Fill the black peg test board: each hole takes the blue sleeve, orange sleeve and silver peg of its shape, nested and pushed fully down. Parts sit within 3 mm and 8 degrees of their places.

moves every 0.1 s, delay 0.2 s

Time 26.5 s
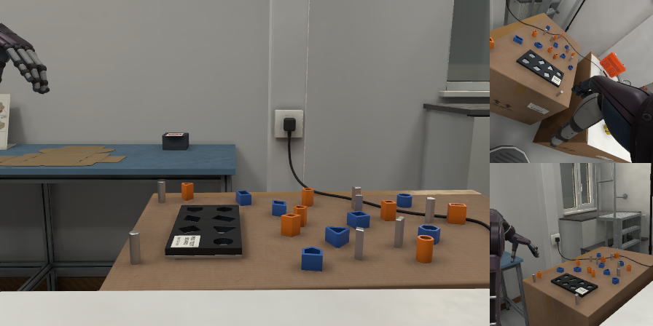C511 R397504451500600500599500484081t513490603i518589604m503590605r489590602l476588586e347465391

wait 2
Ri501500500r500491501l500498501
Rm501500500r500464495l502480506
Ri502500500m502500500r502447472l505455497
Rr502458456l506449473
Rr502482464l503470461
Rl502491469
Rl500500489
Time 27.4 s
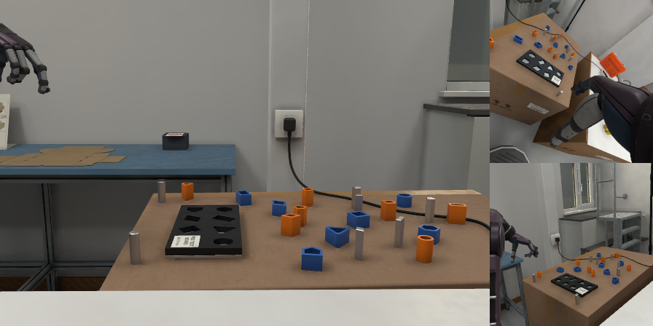C511 R397504451500600500599500484081t513490603i520589604m505590605r491536575l481541581e347465391

Rr500501496l500500496
R500498500l500500498
R500494500r500500498e500493500
R500487500e500486500
R500479501e500479500
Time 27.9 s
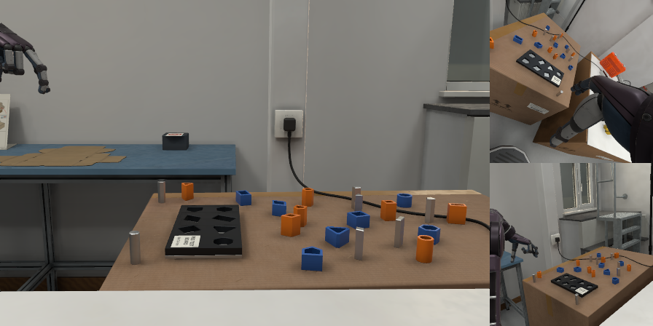C511 R397503451500600500599500484081t513489603i520589604m505590605r491534556l482532551e347465391

R500474501e500477501
R500470501e500476501
R500472501e500476501
R500475500e500476500
R500477500e500476500
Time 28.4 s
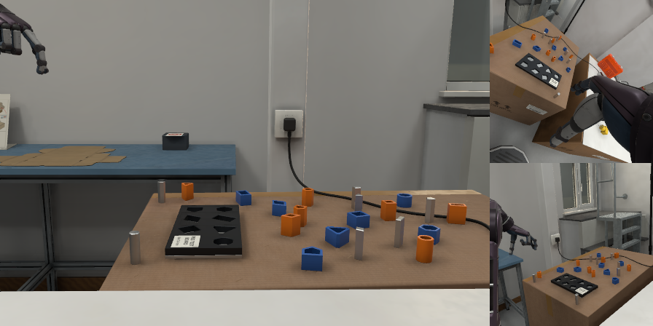C511 R397494451500600500599500484081t513489603i520589604m505590605r492533556l482532550e347456391

R501476500e500476500
R501476501e500476500
R500476501e500476500
R500477501e501476500
R500476500e500476500
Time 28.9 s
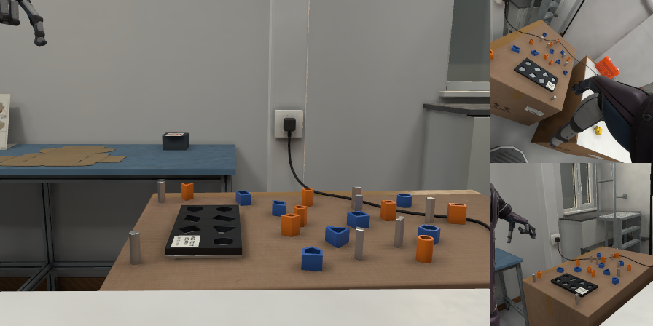C511 R397482451500600500599500484081t513489603i520589604m505590605r492533556l482532550e347445391

R500476500e500476500
R500477500e500476500
R500477500e501476500
R500479500e501476499
R500484501e500478499
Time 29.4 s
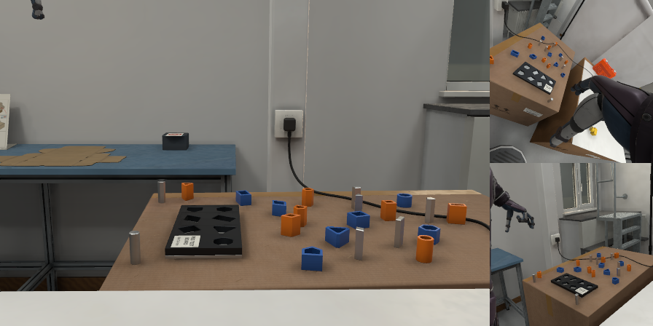C511 R397469451500600500599500484081t513489603i520589604m505590605r492533556l482532550e347431391

Re500486500
hold
R501500500
hold
hold
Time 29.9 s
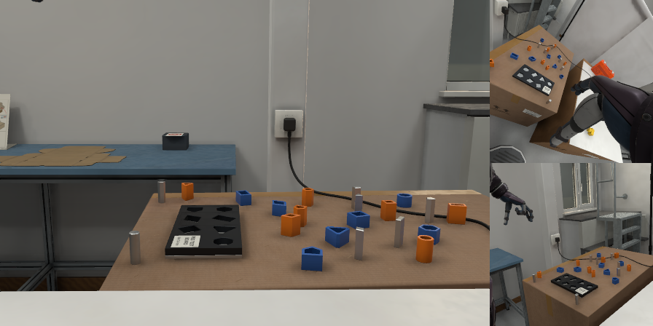C511 R397465451500600500599500484081t513489603i520589604m505590605r492533556l482532550e347425391

hold
hold
R500501503503501502500
R501504507509503505500
R503507513518506509500e510501494
R506508518527510513500e514502490
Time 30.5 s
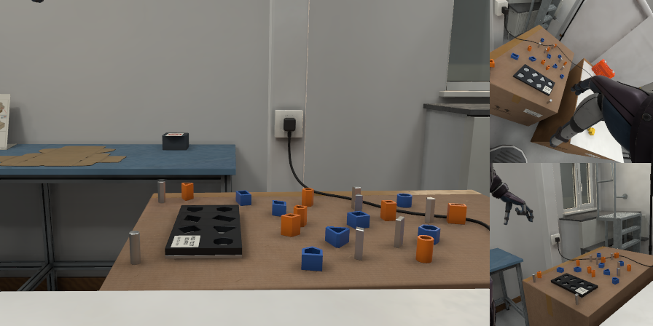C511 R397465451499600502599502484081t513489603i520589604m505590605r492533556l482532550e347426391

R508507524535515519500e519504487
R510504528542521525500e525507484
R516498531549528532500e529510481
R525490530555536539500e533513478
R538482525559543547500e536517475
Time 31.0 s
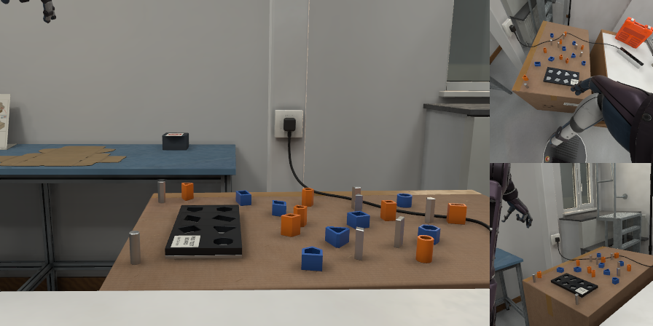C511 R400467463480582553588539472081t513489603i520589604m505590605r492533556l482532550e355427387

R554477515560550555500e538520473
R572477500561555563500e539524472
R589484481562560570500
R603500460562563575500
R609524438562565579500
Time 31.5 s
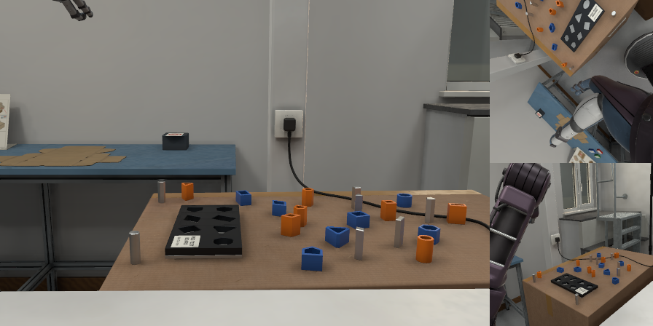C511 R424455472516492598508599507081t513489603i520589604m505590605r492533556l482532550e371435376

R607551420563567580500
R590563414562566575500
R567560418562563567500e520533479
R544554427559561558500e514526484
R527554433556560551500e512523487
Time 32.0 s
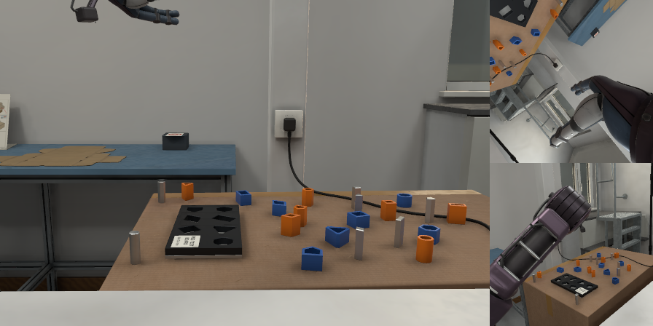C511 R473473436598511513485515598081t513489603i520589604m505590605r492533556l482532550e387452362

R513558438551559546500e511522489
R502560443546558541500e509521490
R491558451539554536500e507519491
R484552460533550531500
R480545468526545527500
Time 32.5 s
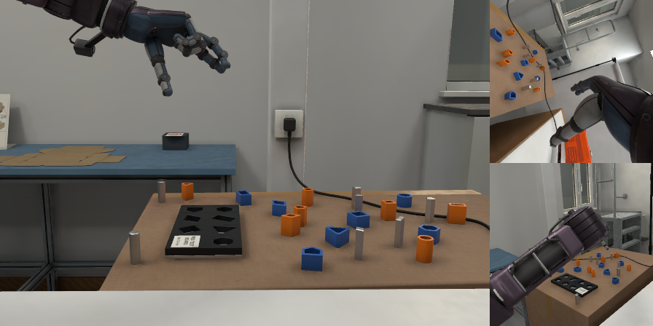C511 R481502405550584479579465550081t513489603i520589604m505590605r492533556l482532550e392463356

R479536475520538523500
R481528481514531518500
R484520488509523513500
R489512493505515508500
R494506498
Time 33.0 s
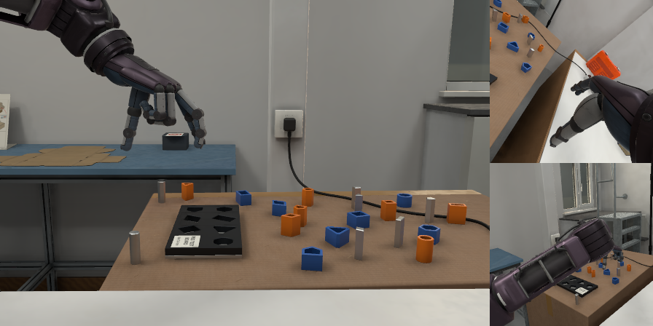C511 R471521392506600497598494482081t513489603i520589604m505590605r492533556l482532550e395470352

R497501500501502502500
hold
hold
hold
hold
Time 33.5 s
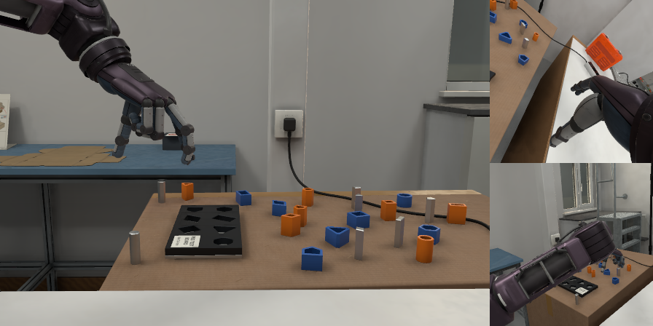C511 R469523391500600500596500473081t513489603i520589604m505590605r492533556l482532550e395471352

hold
R499499502
R498498503
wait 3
B501501502
B505506509
B512514522
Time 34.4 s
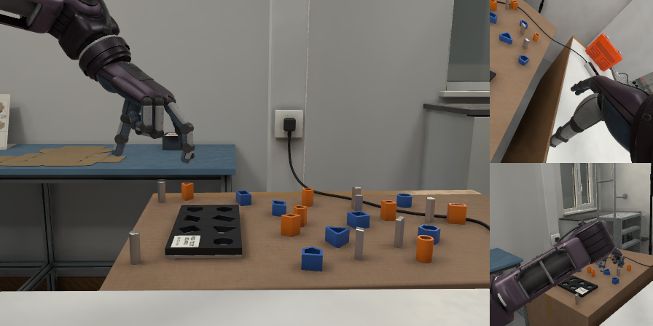C511 R469523391500600500596500473081t513489603i520589604m505590605r492533556l482532550e395471352

B521523537
B528532551
B533539562
B537546571
B540549576
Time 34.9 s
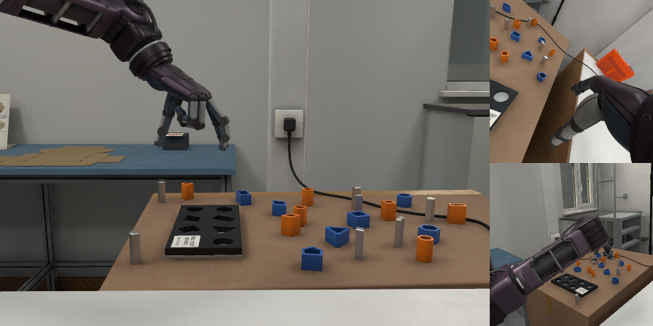C511 R484523423500600500599500487081t513489603i520589604m505590605r492533556l482532550e417471375

B540550577
R498499500 B540550578
B538548575
B535543568
B531537559
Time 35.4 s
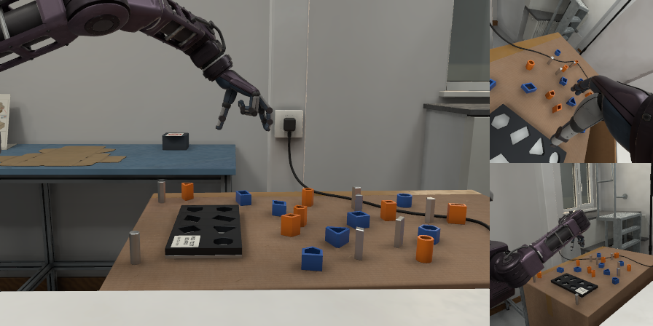C511 R500523485499600500599501511081t513489603i520589604m505590605r492533556l482532550e443471416

B525529546
B518521533
B510511518
hold
hold
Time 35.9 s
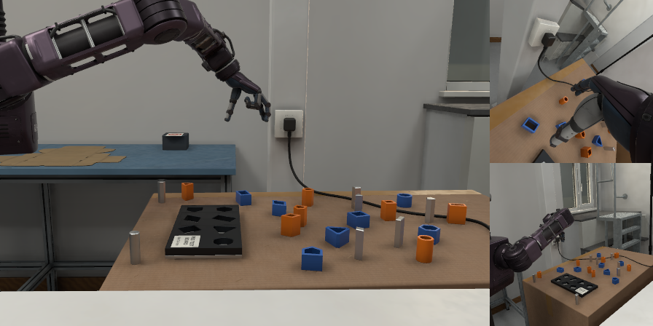C511 R501523530500600500596500528081t513489603i520589604m505590605r492533556l482532550e459471455

hold
hold
hold
hold
hold
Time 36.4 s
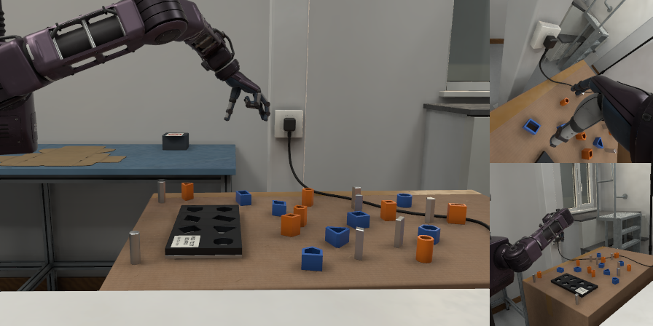C511 R501523530500600500596500529081t513489603i520589604m505590605r492533556l482532550e460471458

hold
R498507497t500511501i500486501m500488500
R498516495i500485501
R498531495t500514501i500488500m500488500
R498541497t500505501i500501500m500498500l500501500
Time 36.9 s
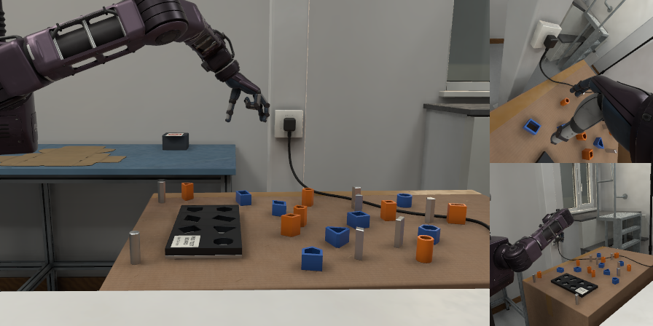C511 R501525530500600500596500529073t513496604i520580606m505583605r492533556l482532550e460471458

R498550500t501518499i500493500m500491499r500500498l500501498e507523504
R498554501t500505500i500497500m500497500r500500499l501500500e506524507
R498555501t501517498i499489499m500491499r500501498l501500499
R498556500t499494500i500502500m500501501r500500501l500500501
R499551500m500502500r500500501
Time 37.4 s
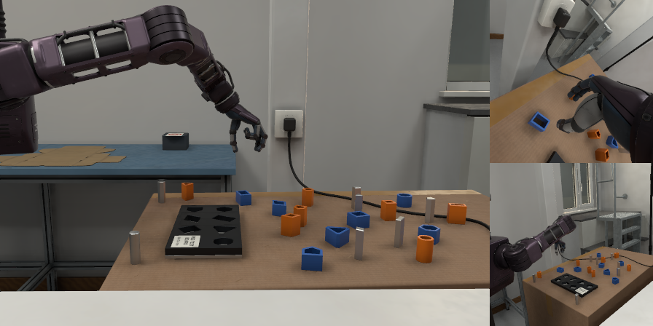C511 R501548529499600500596501529044t513514605i520569605m505571605r492534554l482533549e463483459

R498545500500501500500m500503500l500500501
R498533501
R498522501e500512507
R499512501
hold
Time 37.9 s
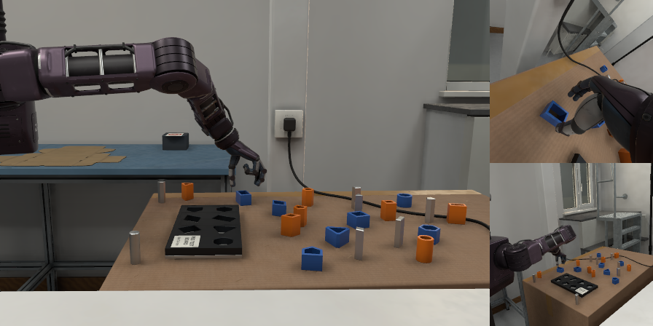C511 R501567529499600500596501528053t512507605i520572606m505572605r492534555l482533550e465493461

hold
hold
R499505501t500504500i500496500m500495500
R499510502500500499500
R499514502i500496500m500495500
R499511501t500504500i500496500m500495500
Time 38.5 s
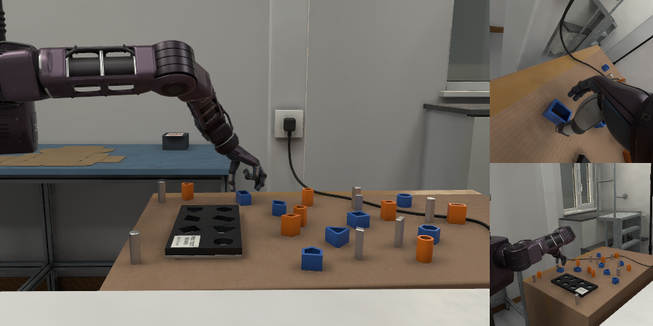C511 R501569529499600500596501528052t512507605i520572606m505571605r492534555l482533550e465495462

R499507500i500495500m500495500
Rt500504500i500495500m500495500
Rt500504500i500494500m500495500
Rt500504500i500494500m500495500
Rt500505500i500494500m500495500
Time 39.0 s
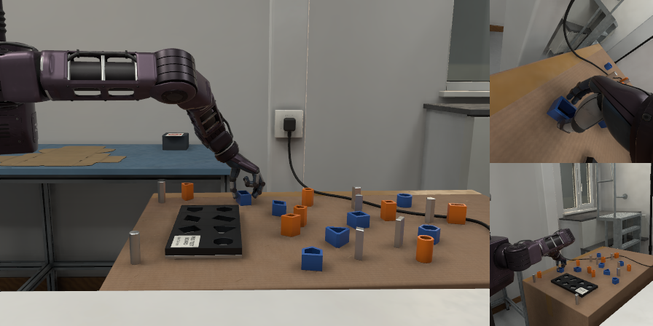C511 R501574529500600500596500528038t512513605i520564606m505563605r492534555l482533550e465498463

Rt500505500i500494500m500495500
Rt500506500i500494500m500495500
Rt500503499i500498499m500499499
Rt501508498i500497499m500498499r500500499l500500499
Rt501513497i499495498m500496498r500500497l500500498
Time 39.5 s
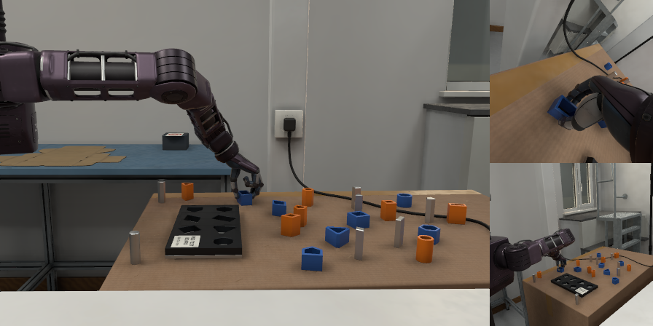C511 R501574529500600500596500528027t512517605i520556606m505556606r492534555l482533550e465498463

Rt501511498l501500498
R499494500500499500500l501500498
R498485500500497500500r500500498l501501498
R498474496500493500500r500500498
R496466489500488500500r500500498l500500498
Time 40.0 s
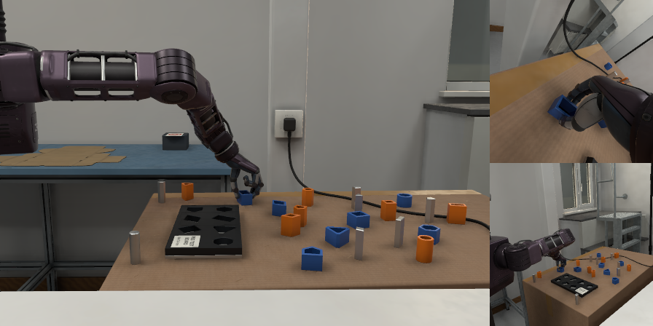C511 R501574529500600500596500528026t512518605i520556605m505557605r492534553l482533548e465498463

R494467476500484500500r500500498l500500498e503474462
R491476463500481500500e501476450
R489487453500480500500r500501498l500501498e499484443
R487495449500480500500e496496436
R487499449500480500500e492503434
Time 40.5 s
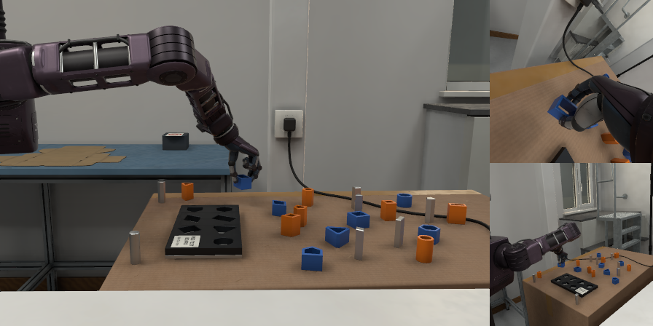C511 R499561521501600500589500546026t512518605i520556605m505557605r492534550l482534545e465488450

R487501448500480501500e488510435
R488500449500479501500t501510498r500501499e484510440
R487500449500480501500e479510440
R488504453499480500500e479511450
R490512461499482500500e482513462
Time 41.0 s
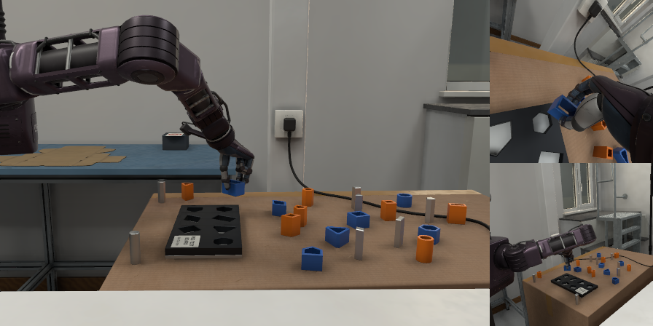C511 R494560497500600501569499572026t512518605i520556605m505557605r492535548l482534544e461490420

R493518474499486500500e488515476
R497520486500491501500e495514490
R498515496e499510497
R499508500
hold
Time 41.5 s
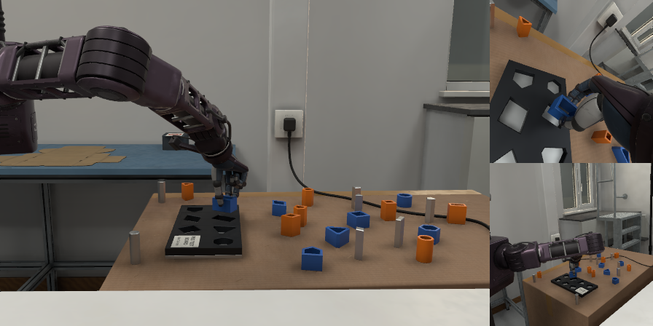C511 R490565481500600500549500587026t512518605i520556605m505557605r492535548l482534543e454495405

hold
hold
R498501501500500499500
R498502501500501498500
R498504501
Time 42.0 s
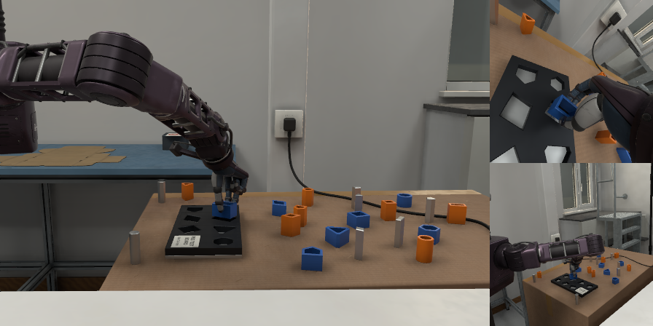C511 R490567481500600500548500588026t512518605i520556605m505557605r492535548l482534543e454497405

R498505500
R499506501
R499507501
R499508501
R499509500
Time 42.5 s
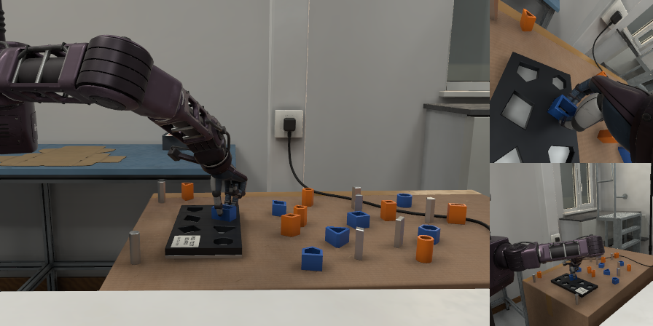C511 R489570481501600500548499587026t512518605i520556605m505557605r492535548l482534543e454498405

R499506500
hold
hold
hold
Rt501505499i500498499m500498499
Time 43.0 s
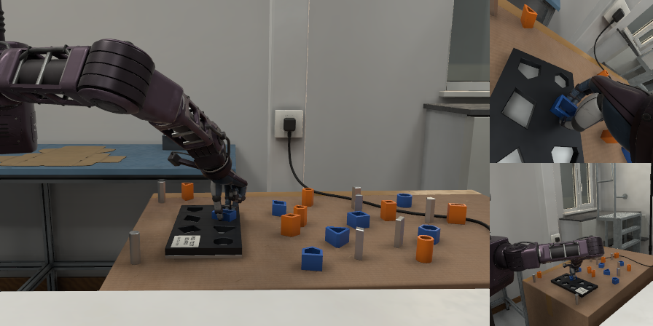C511 R489572481501600501549499587025t512518604i520556605m505557605r492535548l482534543e454499405

Rt500501500i500499500m500499500
Rt500498500i500502500m500502500
Rt500496500i500504500m500504500
Rt500489500i500512500m500512500r500500501l500500501
Rt500482500i500516500m500516500r500500503l500500503
Rt501481499m500512500r500499503l500499502
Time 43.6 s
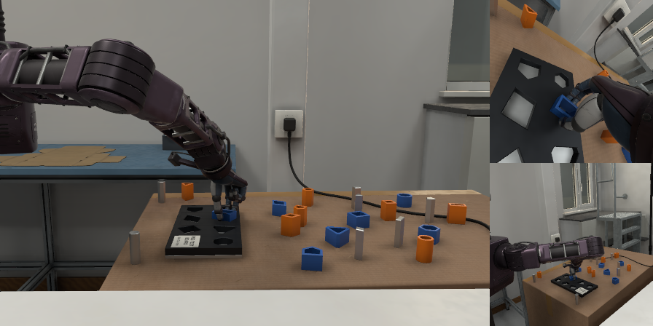C511 R489572481501600500549499587031t512517604i520560605m505560605r492535548l482534543e454499405

Rt501484499r500499505l501498503
Rl500499503
Rt500502500r500500504l500499502
R499495501t500508501r500500502l500500501
R499484501499499500500m500501501l500500501
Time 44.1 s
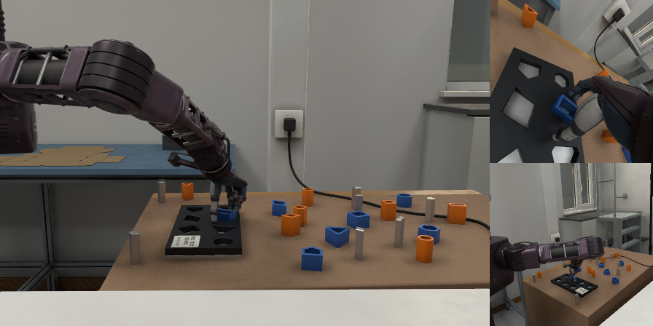C511 R489572481501600501548499587066t513495604i520574605m506574605r492534554l482533548e454499405

R507475507t500505501i500498500m500499500l500500501
R519471516500498500500t500508500i500496500m500496499r500500498l500501500
R532477526500498500500t499501500i500501500m499500500r500500501l500500501
R542487534500497500500i500502500m500502500
R547496538499497500500
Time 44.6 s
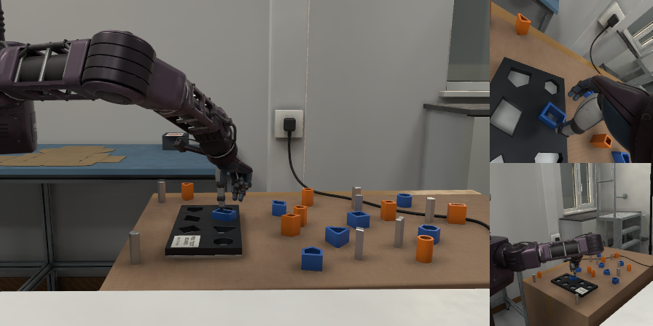C511 R495563485501600500547499588053t513507605i520572605m505572605r492534554l482533549e457495410

R549499539500497500500t500499500
R546502537500497500500e516518556
R541508533500497500500e511522556
R530514525
R516519514500499499500
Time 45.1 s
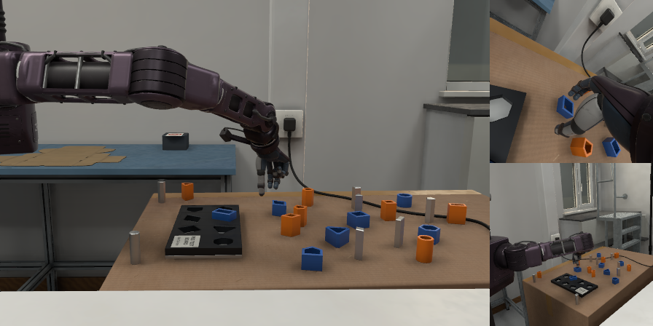C511 R516563501500600500542500591058t512504605i520574605m505575605r492534556l482533550e464499429

R505517504
hold
R499503500
hold
hold
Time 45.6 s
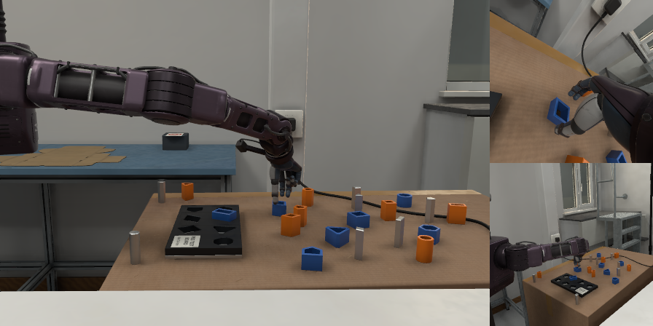C511 R522569505500600500541500591058t512504605i520574605m505575605r492534556l482533550e466507442

hold
hold
R497504500501500500500t500504500i500495500m500495500
R496509500
R496512501i500495500m500495500
R497510501t500504500i500495500m500495500
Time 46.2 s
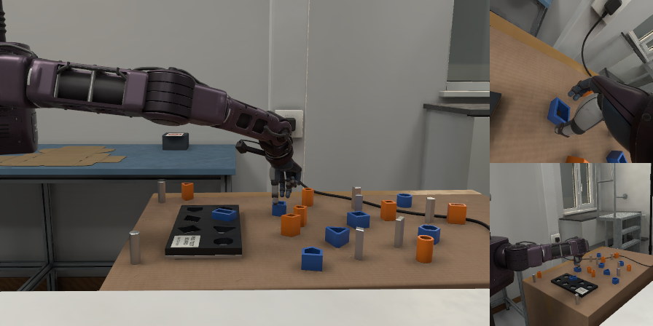C511 R522570506500600500541500591053t513506605i520572605m505572605r492534556l482533550e466508442

R498505501i500495500m500495500
Rt500504500i500495500m500495500
Rt500504500i500495500m500495500
Rt500504500i500495500m500495500
Rt500504500i500495500m500495500
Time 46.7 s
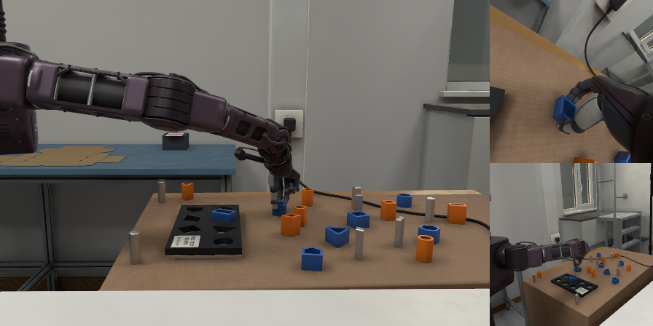C511 R521573506500600500541500591040t513511605i520564605m505565605r492534556l482533550e466510442

Rt500504500i500495500m500495500
Rt500505500i500495500m500495500
Rt500501500i500499500m500499500
Rt500506499i500498499m500499499r500500499
Rt501511498i499496499m500497499r500500497l501500498
Rt501512498m500496499
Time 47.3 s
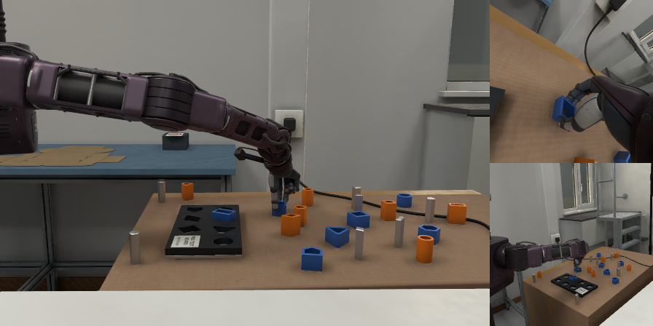C511 R521573506500600500541500591031t513515605i520558606m505558606r492534556l482533550e466510442

R498494501i499494499m500494499r500500497
R498485500t501510498l501500498
R493473498r500500498
R485464493500501500500m499495498r499500498l500500498e500469477
R473466487499502500500r499500498l500500498
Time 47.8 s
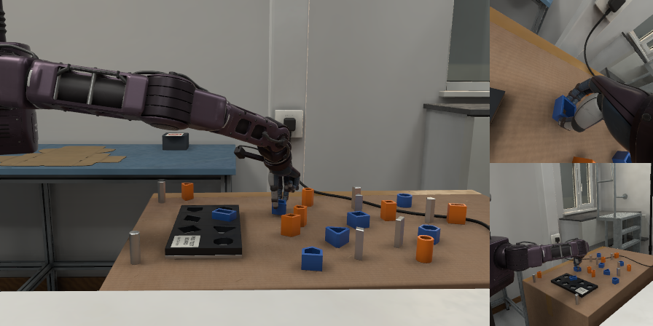C511 R521572506500600500541500591029t513516605i520558605m506558606r492534552l483533548e466509441

R460476480500502500500
R450489476500502500500i500495499r500501498l500501498
R446496473500502501500
R445499474500502501500
R445500474500502501500e482490460
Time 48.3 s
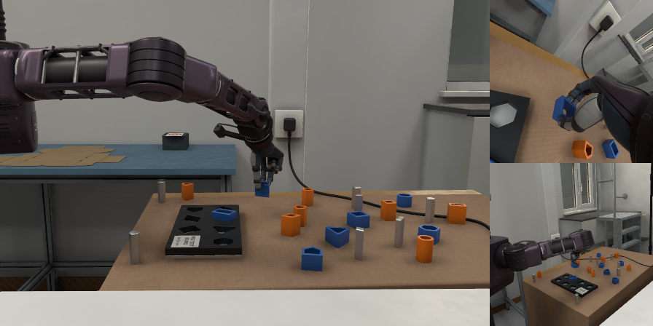C511 R508560499501600500543499590029t513516605i520558605m505558605r491534549l482533545e463495425

R445500474500502501500t500510499r500501499l500501499
R445500474
R450504476499502501500
R458512480
R471518486
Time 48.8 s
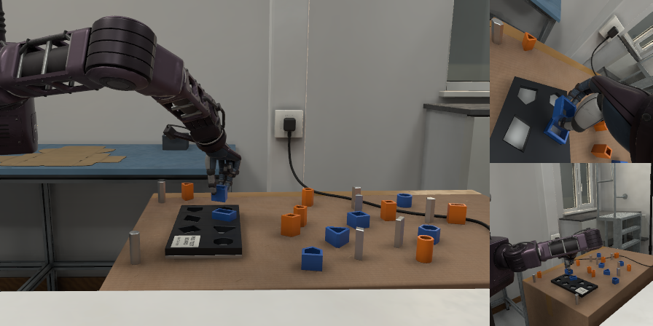C511 R483559487501600501546499589030t512516605i520558605m505558605r492535548l482535543e454492406

R484520493500501501500
R494516498
hold
R499503501
hold
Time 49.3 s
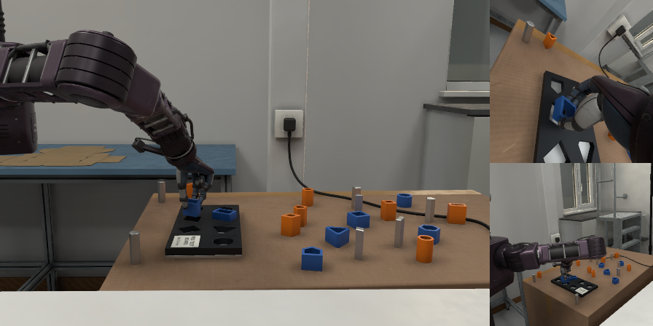C511 R471566481500600501548500588030t512516605i520558605m505558605r492536548l482535543e450497399

hold
hold
hold
R500500501
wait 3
R500501501
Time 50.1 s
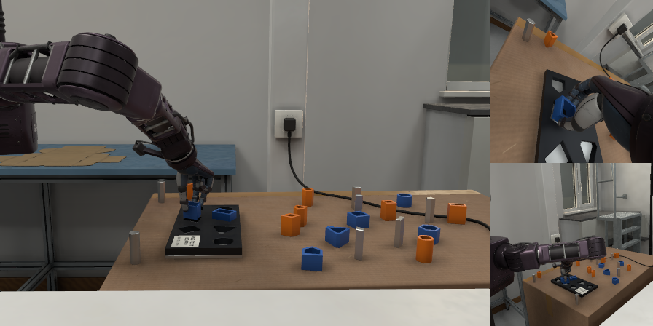C511 R471567481500600500548500588030t512516605i520558605m505558605r492536548l482535543e450498399

R500501501500501500500
R500503501
R499504501
R499506501
R499507501
R499509501
